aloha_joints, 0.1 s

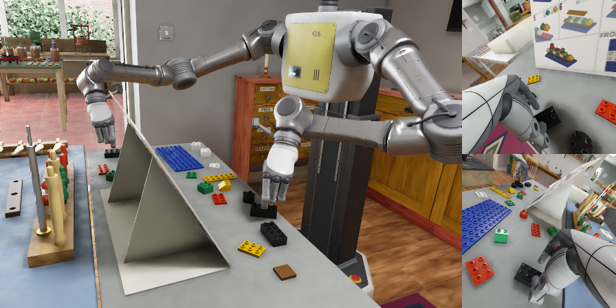R joints 55 35 -31 58 89 -86 -58, 723 -262 39, -15 3 -99, 17 99 0, 15, tips 16 29 122, 18 72 124, 7 47 81, -11 44 71. L joints 29 62 -62 134 16 -99 125, 508 290 31, 11 -10 -99, -66 -75 0, 15, tips 16 -29 122, 18 -73 124, 7 -47 80, -11 -44 71. Torso joints 670. Base. Camera 985 863 414, -52 -79 -33, -85 53 5
[0.498, 1.078, -1.081, 2.343, 0.281, -1.719, 2.174, 0.14, 0.016, -0.029, 0.122, 0.018, -0.073, 0.124, 0.007, -0.047, 0.080, -0.011, -0.044, 0.071, 0.959, 0.619, -0.548, 1.007, 1.550, -1.509, -1.012, 0.14, 0.016, 0.029, 0.122, 0.018, 0.072, 0.124, 0.007, 0.047, 0.081, -0.011, 0.044, 0.071, 0.670, 0.000, 0.000, 0.000]

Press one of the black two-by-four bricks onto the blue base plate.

[0.491, 1.068, -1.089, 2.328, 0.265, -1.710, 2.175, 0.08, 0.017, -0.033, 0.122, 0.019, -0.068, 0.123, 0.007, -0.047, 0.080, -0.011, -0.044, 0.071, 0.958, 0.619, -0.548, 1.008, 1.550, -1.509, -1.012, 0.14, 0.016, 0.028, 0.122, 0.017, 0.072, 0.124, 0.006, 0.047, 0.080, -0.011, 0.044, 0.071, 0.670, 0.000, 0.000, 0.000]
